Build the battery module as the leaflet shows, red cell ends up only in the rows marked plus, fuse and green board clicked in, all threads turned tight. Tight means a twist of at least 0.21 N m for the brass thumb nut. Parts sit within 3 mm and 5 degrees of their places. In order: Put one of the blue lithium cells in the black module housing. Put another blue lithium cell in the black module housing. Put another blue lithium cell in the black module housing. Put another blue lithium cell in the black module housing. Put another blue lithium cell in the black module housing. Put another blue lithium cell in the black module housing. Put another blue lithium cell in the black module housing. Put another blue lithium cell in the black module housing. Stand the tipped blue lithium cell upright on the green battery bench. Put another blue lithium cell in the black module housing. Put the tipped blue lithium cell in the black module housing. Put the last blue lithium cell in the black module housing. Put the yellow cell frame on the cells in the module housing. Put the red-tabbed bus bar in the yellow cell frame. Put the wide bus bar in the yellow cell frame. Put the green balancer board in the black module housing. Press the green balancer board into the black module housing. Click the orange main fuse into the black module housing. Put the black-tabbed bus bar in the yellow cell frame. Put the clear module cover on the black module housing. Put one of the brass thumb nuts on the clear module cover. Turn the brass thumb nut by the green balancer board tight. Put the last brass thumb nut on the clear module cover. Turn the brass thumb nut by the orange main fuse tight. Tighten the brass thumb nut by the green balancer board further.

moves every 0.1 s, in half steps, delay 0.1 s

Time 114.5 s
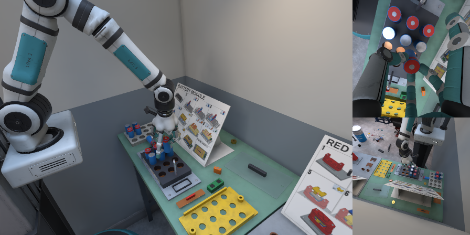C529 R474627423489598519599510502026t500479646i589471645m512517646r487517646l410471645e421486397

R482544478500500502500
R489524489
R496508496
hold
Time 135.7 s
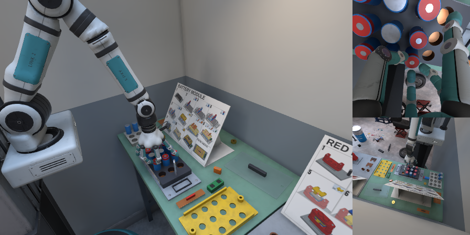C529 R461639414501600499484499401029t500477645i591470645m515519646r487518645l410471645e418486402

R498480498i516495489l484494491
Rt500496500i511496492r497504501l485495490
Rt500498500i513496489l489496491
Ri508497493m500501500r499501500l496499497
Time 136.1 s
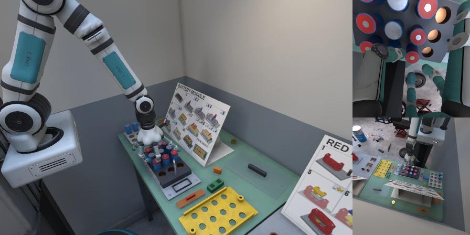C529 R461636414501600499484499401044t500470646i606466635m518524647r483524646l394466636e415483401

Rt500486501i506498494m502504500r505493501l495498495
Rt500474503i506498494l508502506
Rt500469502i506498494r510486492l512504509
Rt500469499r510486491l517506511
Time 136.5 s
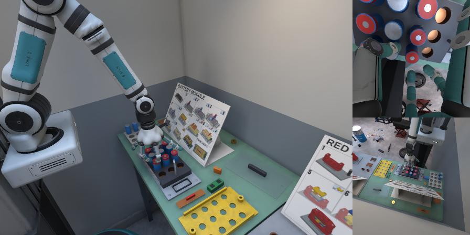C529 R461636414501600499484499401056t500446649i610464632m520528647r488517646l398466638e415483401

Rt500469496i506498494r510486491l518506510
Rt500470492i506498494r509487489l518506509
Rt500472490i506498494r509488488l519506507
Rt500479492r508489488l519506506
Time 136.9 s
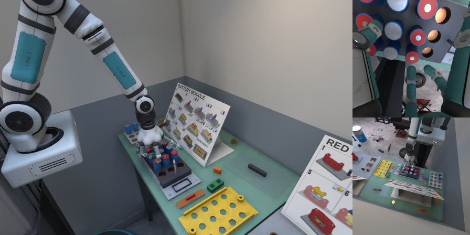C529 R461636414501600499484499401069t500408641i615463627m520528647r500500632l419474650e415483401

Rt500486494i502499498r507490487l520506505
Rt500490495r507490486l520506503
Rt500491495r506491486l516505502
Rt500492496i499500501r506492485l511504500
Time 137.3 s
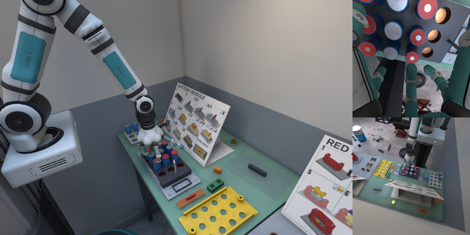C529 R461636414501600499484499401087t500393635i617462625m520528647r508489619l440480655e415483401

Rt500493496r504494486l508503499
R498498502500498500500t500493495r503496489l506502499
R496494524502490500500t500493495r501499491l506502499
R493490550504478500500t500496496r500500493l506502498
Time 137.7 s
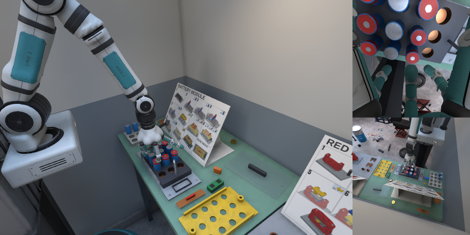C529 R461636416501600499487499401100t500382628i616462626m520528647r513482602l451484654e414483401

R486488575506464503500t500500499r500500494l506502498
R480486594508454505500r500501494l506502498
R477488602510446505500l506502498
R475492604512440503500l506502497
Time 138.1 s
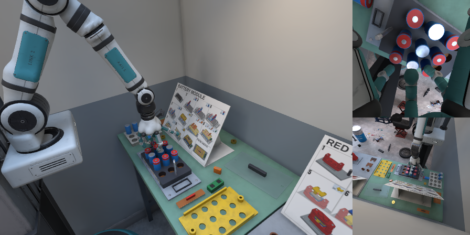C529 R458633436498600504519504402100t500382627i616462626m520528647r513483594l459487651e412484408

R471500604512436501500l505502497
R467512601512436501500l505502497
R466526597514436501500l504501497
R466538593516438500500
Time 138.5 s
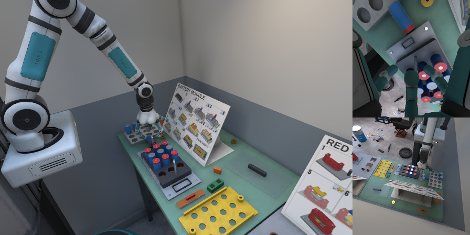C529 R452635456495599509557510419100t500382627i616462626m520528647r513483593l465489648e412486416

R467546587516440498500l501500499
R470548579514444497500
R475542562512454497500
R483530545510468497500
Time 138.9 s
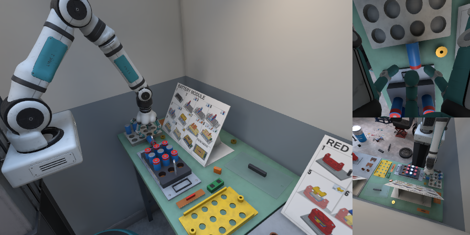C529 R446645475491598515586515451100t500382627i616462626m520528647r513483593l467489646e415494428

R492514521506484499500
hold
hold
R498498498502500500500
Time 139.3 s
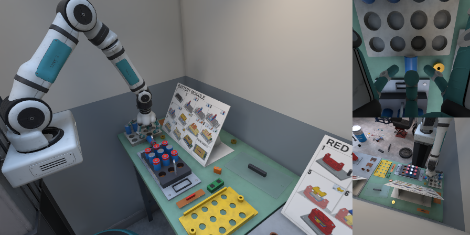C529 R444648479490598517591516461100t500382627i616462626m520528647r513483593l467489646e416497432

hold
hold
R500508496
R500518496
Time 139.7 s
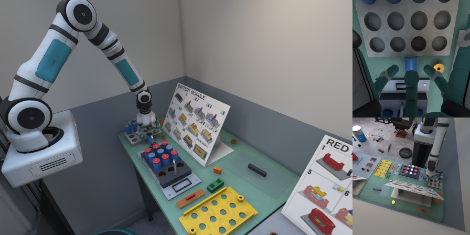C529 R444648479490598518591516462100t500382627i616462626m520528647r513483593l467489646e416497432

R500526498500498500500
R498526498
R498524498
R498520496
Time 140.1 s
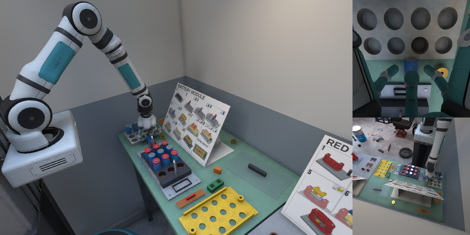C529 R444654479490598518591516462100t500382627i616462626m520528647r513483593l467489646e418501435

R498514496500500502500
R498508498
R500502498
hold
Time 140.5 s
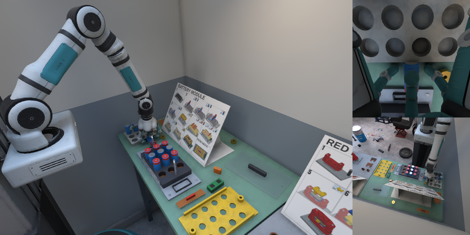C529 R444657479489598517591517462100t500382627i616462626m520528647r513483593l467489646e420504436

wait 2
Rm495492501l508503501
hold
Rm494492500l509503500
Rm496495499l507502499
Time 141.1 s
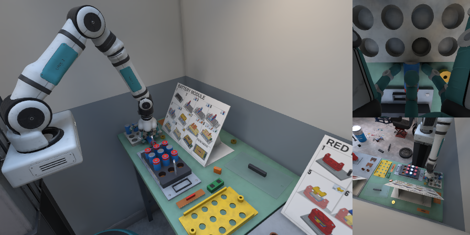C529 R444657479489598517591517462095t500382627i616462626m516522648r513483593l473491647e420504436

hold
hold
Rm498498499l504501499
Rm497497498l505502499
Rm496495498l506503498
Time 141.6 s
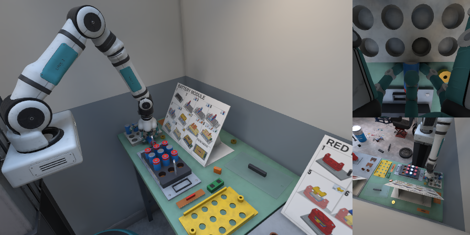C529 R444657479489598517591517462093t500382627i616462626m514519647r513483593l478492647e420504436

Rm496495497l507503498
Rm495494497l508503497
Rl508504496
hold
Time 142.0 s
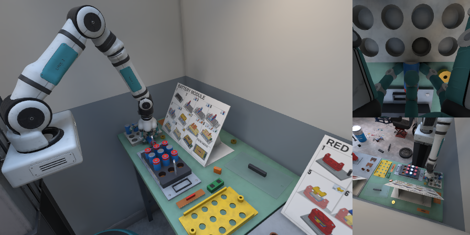C529 R444657479489598517591517462092t500382627i616462626m514518647r513483593l478493648e420504436

R500492496
R503484494
R503480492
R503478490
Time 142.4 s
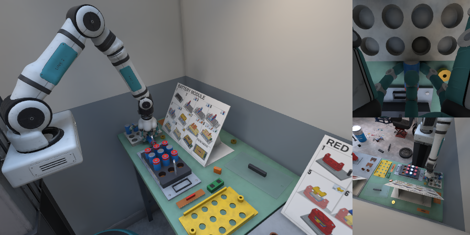C529 R444655479489598517591517462092t500382627i616462626m514518647r513483593l479493647e420502435

R503474490
R501468492
R501464494
R500464496
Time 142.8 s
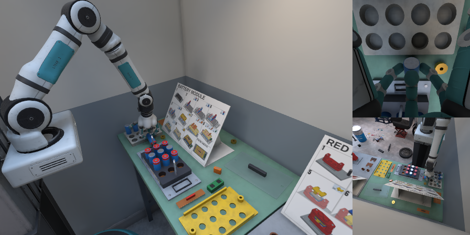C529 R445650477489598518591517462092t500382627i616462626m514518647r513483593l479493647e418499432

R500466496
R500468496
R500476496
R500482496
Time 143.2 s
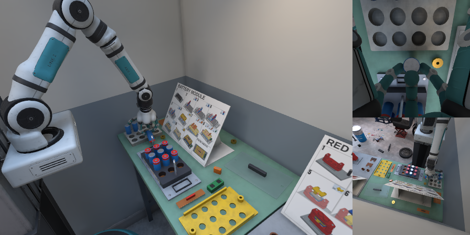C529 R445643477489598518591517462092t500382627i616462626m514518647r513483593l479493647e414494428

R498490498
R498494498
hold
hold
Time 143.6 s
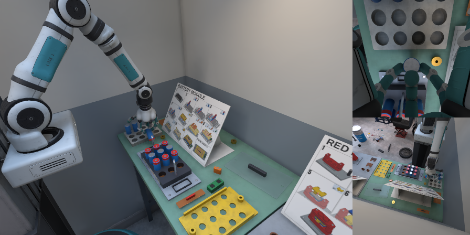C529 R445641477489598517591517462092t500382627i616462626m514518647r513483593l479493647e414493428

R500496498496510504500
R500496498489524509500
R500496498485532512500
R502494498482536514500
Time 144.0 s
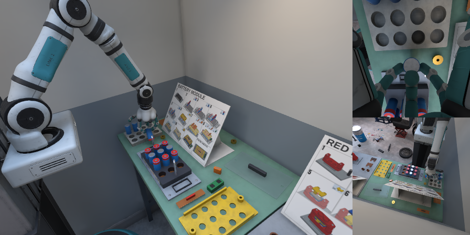C529 R445641477486598514585519451092t500382627i616462626m514518647r513483593l479493647e415494429

R502494498480538514500
R502494498479538512500
R500494498479536510500
R500494498479536510500
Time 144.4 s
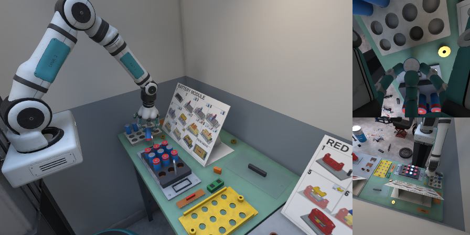C529 R446640477480598505569518430092t500382627i616462626m515518647r513483593l479493647e416496431

R502494496479538510500
R502494496477538510500
R502494498475538507500
R500494498475536507500
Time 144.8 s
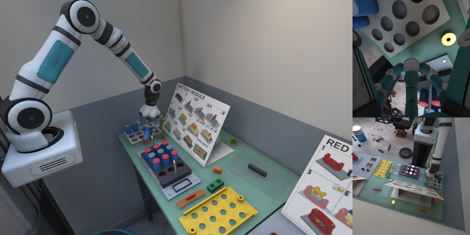C529 R446639477472596495542507410092t500382627i616462626m515518647r513483593l479493647e419501434

R500496498475536505500
R502496498474536503500
R502496498474536503500
R502494498474536503500
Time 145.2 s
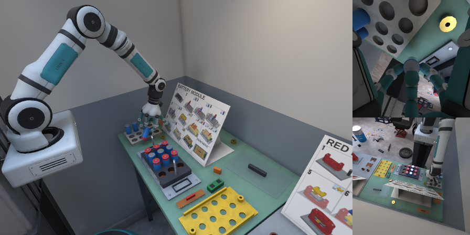C529 R446639476465593485516490402092t500382627i616462626m515518647r513483593l479493647e421505437

R502496498472534503500
R502496498472534501500
R500496498472534501500
R500496498474530499500
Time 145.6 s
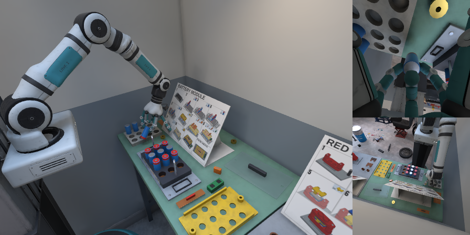C529 R447638476459588476490470405092t500382627i616462626m515518647r513483593l480493647e424510440

hold
R500498496498498500500
R498500496512482501500
R498502496522470500500
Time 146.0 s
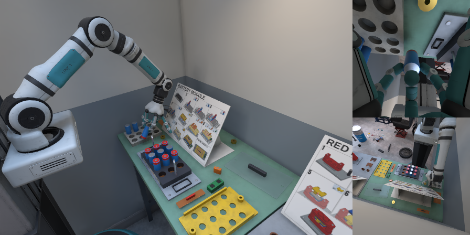C529 R447638476456586472482461410092t500382627i616462626m515518647r513483593l480493647e424512441

R498502496526464499500
R498502496526462497500
R500500496526462497500
R500502496524462497500
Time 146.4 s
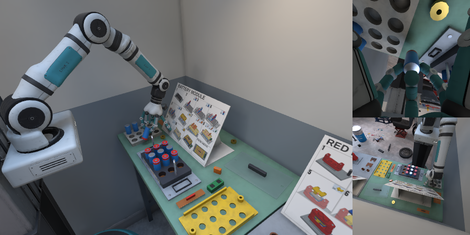C529 R447639476464590478505478403092t500382627i616462626m515518647r513483593l480493647e422508439

R500502496524462497500
R498504496523462496500
R500502496521462494500
R500504496521462494500
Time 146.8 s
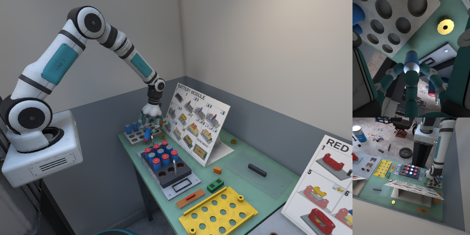C529 R447641476473595486536496407092t500382627i616462626m515518647r513483593l480493647e419503436

R500502496521460494500
R501504494519460492500
R500504496519460492500
R498506496517460492500
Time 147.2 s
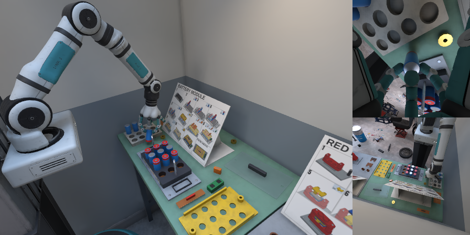C529 R448642476480598492559506420092t500382627i616462626m515518647r513483593l480493647e417500435

R500506496517460490500
R500506496515460490500
R500508496515460488500
R500510496513460487500
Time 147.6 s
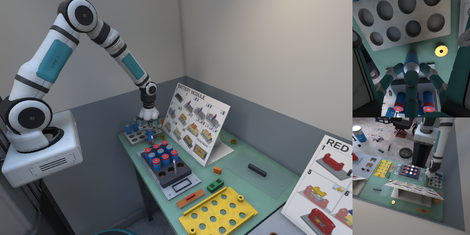C529 R448644476489599500583509446092t500382627i616462626m515518647r513483593l480493647e415497433

R500508496511466489500
R500506498509474491500
R500502498505486494500
hold
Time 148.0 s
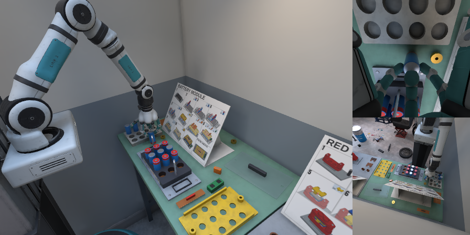C529 R448646476496600506594506466092t500382627i616462626m515518647r513483593l480493646e415497433

hold
R498496496506500505500
R499492494509500507500
R501488494511500509500
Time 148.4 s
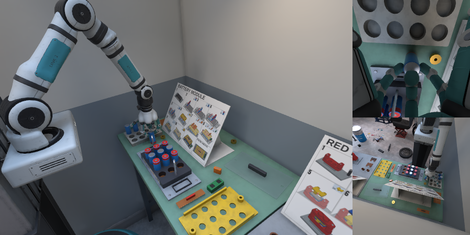C529 R448646476495600507594507468092t500382627i616462626m515518647r513483593l480493646e415497432

R501488494511500509500
R500496496
R500502498
R500504498
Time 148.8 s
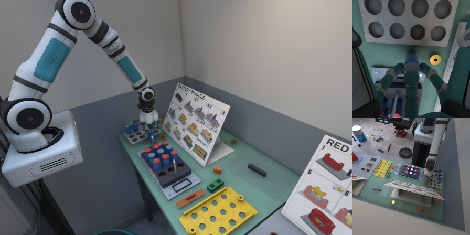C529 R448645475490598514594514469092t500382627i616462626m515518647r513483593l480493647e417496430

R500504498
hold
hold
hold
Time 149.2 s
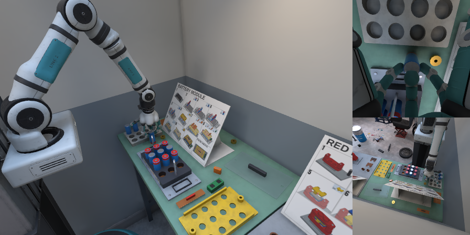C529 R449646475490599514594514469092t500382627i616462626m515518647r513483593l480493647e417497430

R498498496
Rm506508500l491497500
Rm505507499l492497499
Rl492497499
Rm504505500l492497500
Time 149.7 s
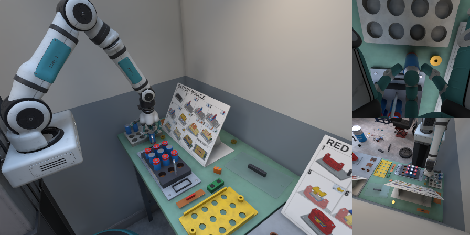C529 R449646475490599514594514469097t500382627i616462626m518523646r513483593l474491646e417497430

Rm501503501l495499501
Rl498500501
Rm499500500
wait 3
R498480498
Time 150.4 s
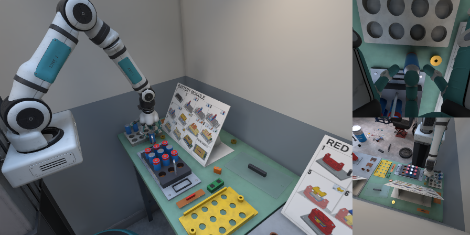C529 R448646475490599514594514469099t500382627i616462626m520527647r513483593l469490647e417497430

R498462498
R500454498
R500460498
R500476498
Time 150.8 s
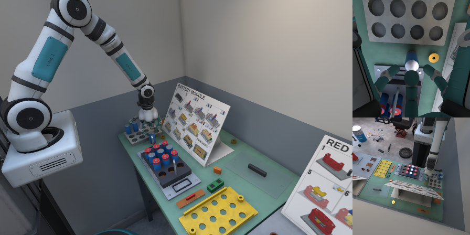C529 R448639475490599514594514469099t500382627i616462626m520527647r513483593l469490647e413492426

hold
hold
R487496505500510502500t500520514i497502503m499499500r493509523l465489505
R475496511497522506500t500534519r469542553l418474483
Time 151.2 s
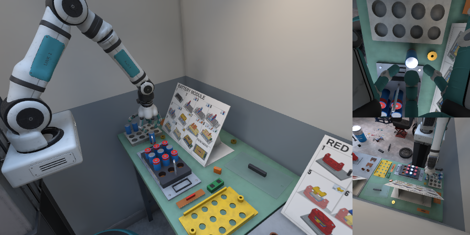C529 R448637476490598514594514468098t500382628i616462626m520526647r513483594l468489647e413491426

R466496515495526506500t500533515m499499500
R466496517495528508500t500523506i499500501m499499500
R466496517495528508500t500514502
R466498517495528508500t500512500
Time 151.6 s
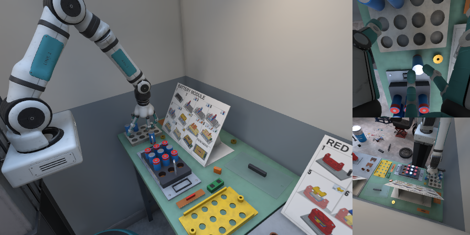C529 R442637479488598513586517452077t500418646i613464629m519525647r486520644l392465633e410491428

R466500517495528508500t500511500
R464500516493528507500t500511500
R464498518493528505500t500511500
R466498519495528506500t500511500
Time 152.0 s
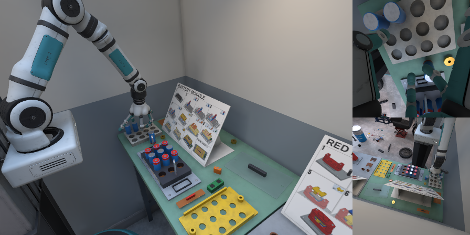C529 R435637483486598511573518434070t500432647i613463629m518525647r482525646l388464630e408491431

R466500517495528508500t500511500
R466500517495528508500t500511500
R466500519493528505500t500511500
R466500519493528505500t500511500
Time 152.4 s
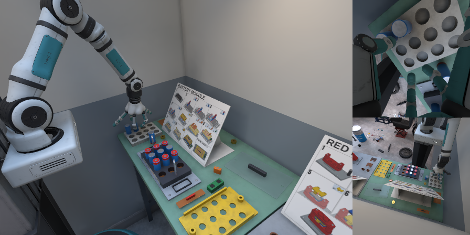C529 R428637488483598510556518419061t500446647i613463629m518525647r482525646l388464630e405492433

R464500518493528507500t500511500
R464500516493528507500t500511500
R464500516493528505500t500511500
R466498517493526505500t500503499m498498499r501498499
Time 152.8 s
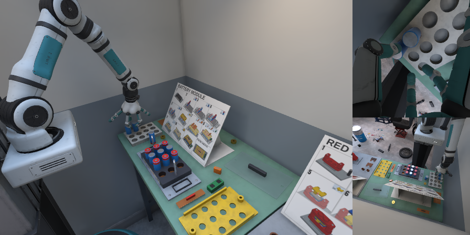C529 R420638492481598509537515408052t500460647i613463629m518525647r482525646l388464630e402493436

R468498515493524505500t500512495i496501503m493490495r507490496l503501502
R474500513496520504500t500502500i501500500m500501500r500500501l500500499
R485500507498512502500t500504499i500501500m499498499r501498499l500499500
Rt500511495i497501503m495493496r505493496l503501502
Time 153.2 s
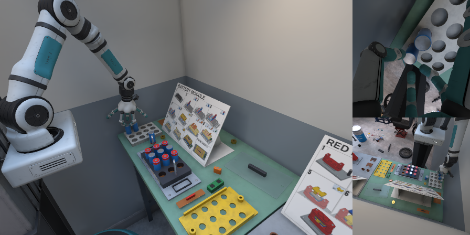C529 R413638496479598507518511402039t500470645i611464630m515521645r485521645l389464630e399493439

Rt500499501i501499499m502503501r498503501l499500499
Rt500496503
hold
hold
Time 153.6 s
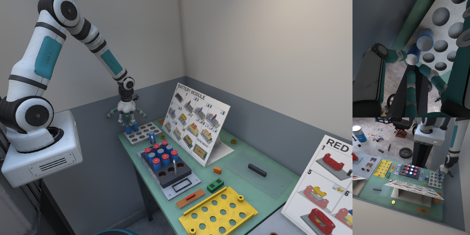C529 R413638496479597507517511402041t500470646i612463630m516523645r484523646l388464630e399493439

R496514498t500502501m499498501r501498501
R492528497t500505500r502497500
R494532497t500505500m498497500r503496500
R496524498t500506500m497496500r503496500
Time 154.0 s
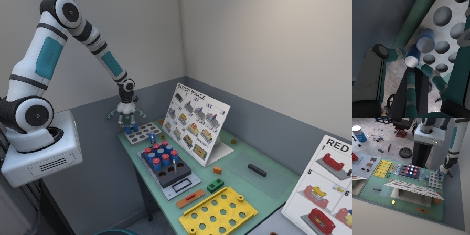C529 R412642496479597507517511402039t500473647i612463629m516522647r484522647l388464629e400496442

R498512498t500505500m497496500r503496500
R500502498t500505500m497496500r503496500
Rt500505500m497496500r503496500
Rt500503498m498497498r502497498
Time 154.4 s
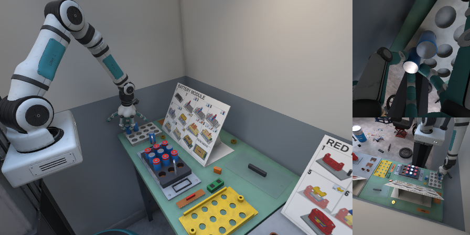C529 R412645497479597507517511402030t500478647i612463629m514519647r486519647l388464629e401497443

Rt500510494i496502504m495493495r506493495l502500502
Rt500516490i494502505m491488492r509488492l504501504
Rt500518490i494502505m490487492r510487492l506502505
Ri494502505l506502505
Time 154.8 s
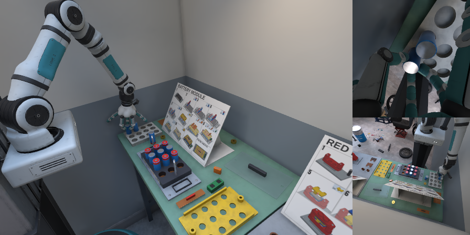C529 R412645497479597507517511402027t500480646i607465634m513518646r487517646l391465632e401497443

R498496496t500516491i494502505l506502505
R498490498i494502504l506502505
R500476498i494502504l506502504
R500464496i494502504l506502504
